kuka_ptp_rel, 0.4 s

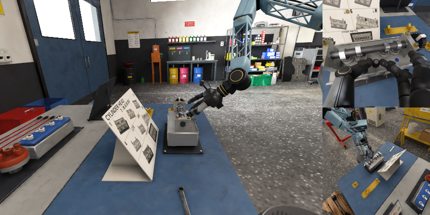R joints 19 60 40 135 13 -59 45, 653 210 149, 73 25 -63, 35 -94 3, 16, tips 0 -21 175, 30 95 176, 0 18 177, -30 95 176. Torso joints 709. Base. Camera 256 944 465, 60 -73 -33, -78 -62 -3

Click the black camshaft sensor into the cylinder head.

PTP_REL {A1 1.49, A2 -5.55, A3 2.46, A4 3.22, A5 2.82, A6 1.93, A7 0.51}
GRIP(50.4)
SET_thumb({thumb_x 0.0, thumb_y -16.4, thumb_z 0.5})
SET_index({index_x 0.0, index_y 23.9, index_z -14.6})
SET_middle({middle_x 0.0, middle_y 16.4, middle_z 0.7})
SET_ring({ring_x 0.0, ring_y 21.9, ring_z -13.6})
